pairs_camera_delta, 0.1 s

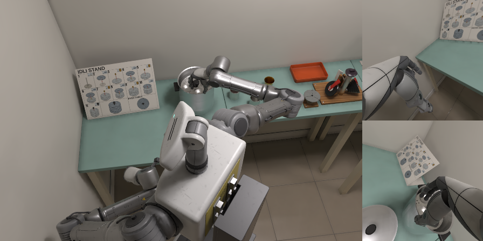R 90 -162 1740, 2 62 79, -79 -47 39, 52, tips 13 17 134, 26 85 136, 7 85 135, -11 44 71. L -197 261 1575, 13 36 92, 94 25 -23, 61, tips 10 1 134, 16 -103 136, 7 -47 80, -11 -44 71. Base. Camera 1564, -5 -59 -81

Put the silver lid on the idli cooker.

R: position x=+3 y=+40 z=-28 rotation rx=-2.0 ry=-2.4 rz=-1.9 grip=+1 thumb thumb_x=+0 thumb_y=+0 thumb_z=+0 index index_x=+0 index_y=+0 index_z=+1 middle middle_x=+0 middle_y=+0 middle_z=+0 ring ring_x=+0 ring_y=+0 ring_z=+0 | L: position x=+0 y=+0 z=+0 thumb thumb_x=+0 thumb_y=+0 thumb_z=+0 index index_x=+0 index_y=+0 index_z=+0 middle middle_x=+0 middle_y=+0 middle_z=+0 ring ring_x=+0 ring_y=+0 ring_z=+0 | base forward=+0 left=+0 turn_left=+0.0
